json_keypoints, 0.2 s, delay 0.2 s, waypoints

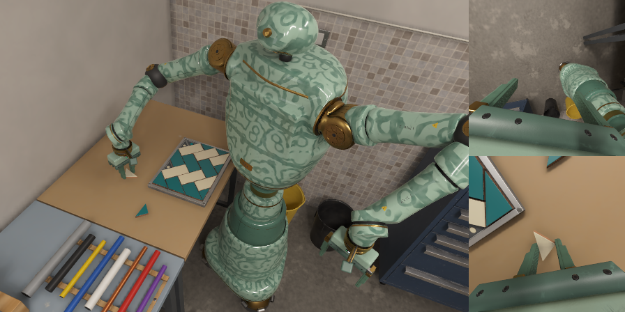R 426 -357 859, 0 -1 -100, 99 14 0, 33. L 212 441 997, 0 0 -100, -1 -100 0, 110. Base. Camera 771 495 1808, -54 -48 -69, -72 69 8
{"right": {"points": [425.8, -356.3, 979.4, 400.3, -360.9, 859.3, 452.3, -353.6, 859.5]}, "left": {"points": [212.1, 441.2, 1116.9, 211.9, 376.0, 997.0, 212.7, 506.0, 996.8]}, "base": [0.0, 0.0, 0.000]}

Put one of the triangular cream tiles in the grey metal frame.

{"right": {"points": [367.7, -343.3, 978.5, 354.1, -359.3, 858.5, 383.5, -328.7, 858.6]}, "left": {"points": [213.0, 441.5, 1117.5, 212.9, 376.5, 997.5, 213.0, 506.5, 997.5]}, "base": [0.1, 0.0, 0.000]}
